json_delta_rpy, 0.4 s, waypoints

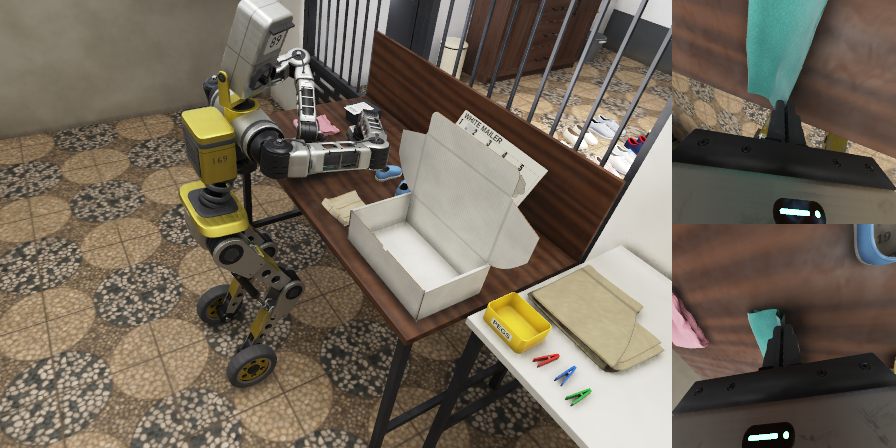R 493 39 839, 1 34 -94, -3 -94 -34, 2. L 255 45 839, 1 33 -94, -2 -94 -33, 2. Base. Camera -437 -1236 1824, 44 63 -64, 86 -51 8

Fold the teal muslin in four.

{"right": {"position": {"x": -0.2, "y": -27.3, "z": -23.2}, "rotation": {"roll": 6.4, "pitch": -0.4, "yaw": 0.0}, "grip": 0.00}, "left": {"position": {"x": -0.4, "y": -26.3, "z": -23.3}, "rotation": {"roll": 6.2, "pitch": -0.4, "yaw": 0.0}, "grip": 0.00}, "base": {"forward": -0.1, "left": 0.0, "turn_left": 0.0}}
